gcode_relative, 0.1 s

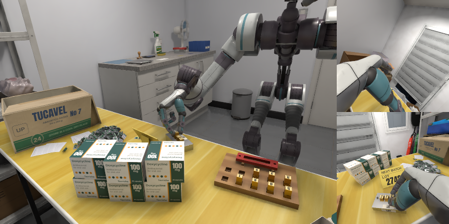R 793 -283 51, 40 46 -79, 75 -66 -1, 0, tips 21 44 153, 24 74 154, 9 56 78. L 702 122 467, 76 -48 -44, -59 -79 -15, 119, tips 21 14 152, 30 -130 154, 6 -130 154. Camera 1383 66 396, -78 -50 -37, -52 85 -5

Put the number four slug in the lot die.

T1 G91 G1 X1.1 Y0.3 Z-1.9 A0.0 B0.0 C0.0 S0.0
T2 G91 G1 X0.0 Y0.1 Z0.0
